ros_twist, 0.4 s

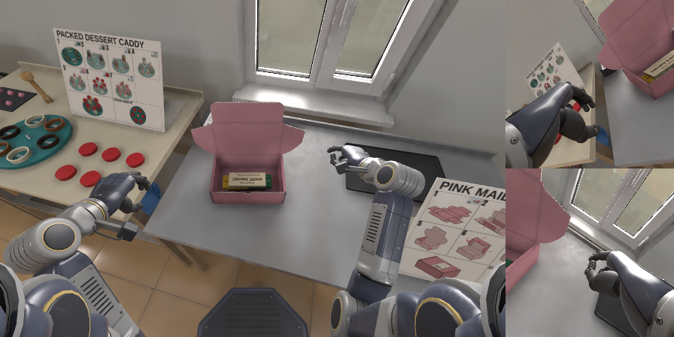R 501 -261 884, 21 18 -96, 98 -9 20, 0, tips 33 78 95, 29 110 122, 5 40 64, -10 37 58, -22 38 55. L 373 289 940, 32 -1 -95, -95 7 -32, 32, tips 15 -23 124, 24 -70 125, 7 -70 125, -10 -40 67, -21 -39 60. Base. Head 0 54. Camera 105 -1 1431, 59 0 -81, 0 -100 0

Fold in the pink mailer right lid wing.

right_twist: {linear: {x: 0.004, y: 0.034, z: 0.007}, angular: {x: 0.19, y: 0.14, z: 0.10}}
right_gripper: {position: 0.000}
right_thumb: {thumb_x: 0.000, thumb_y: 0.000, thumb_z: 0.000}
right_index: {index_x: 0.000, index_y: 0.000, index_z: 0.000}
right_middle: {middle_x: 0.000, middle_y: 0.000, middle_z: 0.000}
right_ring: {ring_x: 0.000, ring_y: 0.000, ring_z: 0.000}
right_little: {little_x: 0.000, little_y: 0.000, little_z: 0.000}
left_twist: {linear: {x: 0.055, y: -0.212, z: -0.027}, angular: {x: 0.00, y: 0.18, z: -0.15}}
left_gripper: {position: 0.029}
left_thumb: {thumb_x: 0.000, thumb_y: -0.005, thumb_z: 0.000}
left_index: {index_x: 0.000, index_y: 0.005, index_z: 0.000}
left_middle: {middle_x: 0.000, middle_y: 0.003, middle_z: 0.000}
left_ring: {ring_x: 0.000, ring_y: 0.000, ring_z: 0.000}
left_little: {little_x: 0.000, little_y: 0.000, little_z: 0.000}
cmd_vel: {linear: {x: 0.000, y: 0.000}, angular: {z: 0.000}}
head: {pan: 0.00, tilt: 0.00}
